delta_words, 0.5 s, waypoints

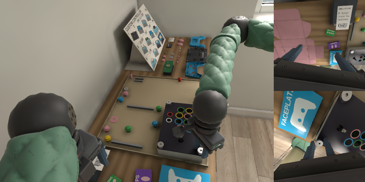R 149 576 343, 0 100 0, -41 0 91, 31. L -158 404 177, 0 100 0, 53 0 85, 110. Base. Camera 1447, -7 65 76, 99 11 0

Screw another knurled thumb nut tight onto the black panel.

R right 0 ccw 63 open 1 L right 0 tipaway 0 B500500500
